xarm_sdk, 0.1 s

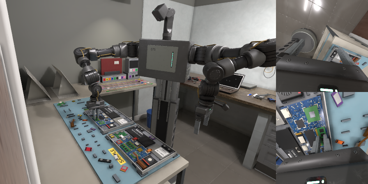R 425 -332 42, 1 0 -100, 91 -42 1, 12. L 396 339 160, 0 0 -100, 97 -26 1, 110. Base. Camera 1182 364 570, -85 -42 -32, -46 89 5
right.set_servo_cartesian([424.7, -332.3, 41.7, 179.4, -0.2, 64.9])
right.set_gripper_position(90)
left.set_servo_cartesian([395.7, 338.7, 159.9, 179.7, 0.1, 75.0])
left.set_gripper_position(850)
base.move(0.0, 0.0, 0.0)

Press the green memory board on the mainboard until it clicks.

right.set_servo_cartesian([424.8, -332.2, 24.1, 179.7, -0.2, 64.9])
left.set_servo_cartesian([397.5, 338.1, 159.2, 179.8, 0.1, 75.0])
